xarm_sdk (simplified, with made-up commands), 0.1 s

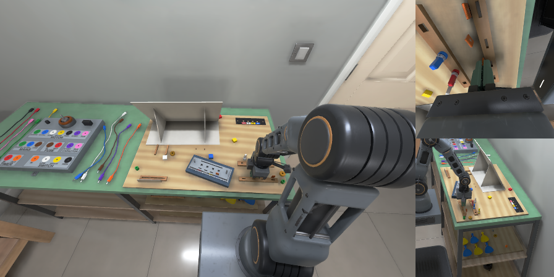R 338 -25 43, -1 0 -100, -100 7 1, 1. Base. Head 2 50. Camera 17 169 661, 64 2 -77, 4 -100 0
arm.set_servo_cartesian([338.5, -25.2, 42.9, 179.5, 0.1, -93.7])
arm.set_gripper_position(12)
base.move(0.0, 0.0, 0.0)
head.move(2.2, 50.2)

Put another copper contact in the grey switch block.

arm.set_servo_cartesian([339.0, -5.5, 62.9, 179.7, 0.1, -94.7])
arm.set_gripper_position(3)
